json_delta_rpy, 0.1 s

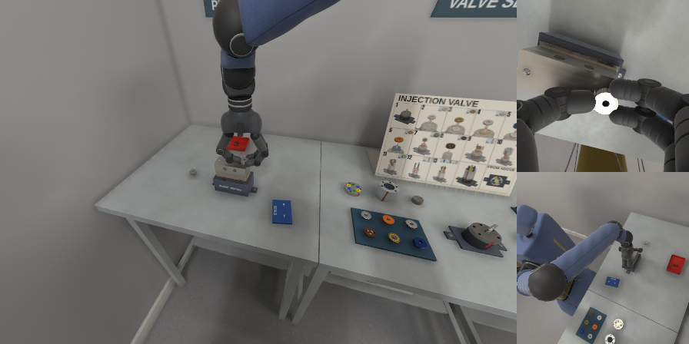R 605 74 119, 0 0 -100, 5 -100 0, 12, tips 0 -18 157, 15 16 159, -15 18 159. Base. Head 3 40. Camera 141 2 478, 76 4 -65, 5 -100 0

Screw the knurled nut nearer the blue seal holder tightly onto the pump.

{"arm": {"position": {"x": 0.4, "y": 0.2, "z": 0.2}, "rotation": {"roll": 0.0, "pitch": 0.0, "yaw": -10.9}, "grip": 0.00, "thumb": {"thumb_x": 0.0, "thumb_y": -1.6, "thumb_z": 1.2}, "index": {"index_x": 0.0, "index_y": 1.5, "index_z": 0.6}, "middle": {"middle_x": 0.0, "middle_y": 1.1, "middle_z": 0.2}}}
